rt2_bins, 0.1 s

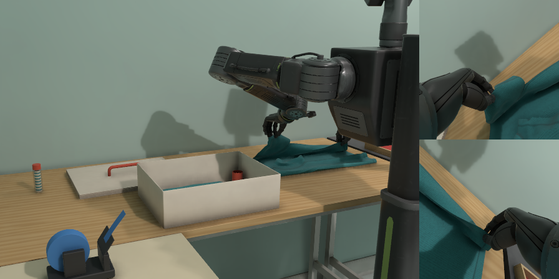R 510 -256 43, 31 0 -95, 95 0 31, 1, tips 14 37 102, 18 50 104, 4 50 105, -10 46 102, -23 47 92. L 518 45 101, 30 0 -95, -95 0 -30, 0, tips 13 -37 102, 18 -49 105, 3 -48 104, -10 -45 102, -23 -47 92. Base. Camera -834 894 492, 89 -39 -25, -40 -92 0

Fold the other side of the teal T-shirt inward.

0 127 128 128 128 127 128 255 128 128 128 128 128 128 128 128 128 128 128 128 128 128 128 125 128 128 127 127 128 255 128 128 128 128 128 128 128 128 128 128 128 128 128 128 128 128 128 128
